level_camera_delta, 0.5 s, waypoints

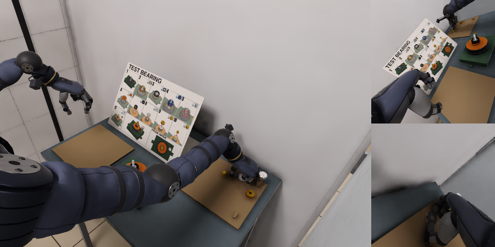R 267 734 612, 0 100 1, 98 0 -18, 18, tips 16 21 107, 18 65 108, 6 45 65, -10 42 58, -22 41 52. L -371 556 759, 1 100 0, -94 1 -34, 43, tips 15 -18 124, 24 -76 125, 7 -75 125, -10 -40 66, -21 -39 59. Base. Camera 1568, 4 62 79, 100 -6 0

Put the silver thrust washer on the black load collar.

R500485500500500500485t500502499i501495499m500500500r500500500l500500500 L501501501500500500499t500500500i500501500m500500500r500500499l500500500 B500500500
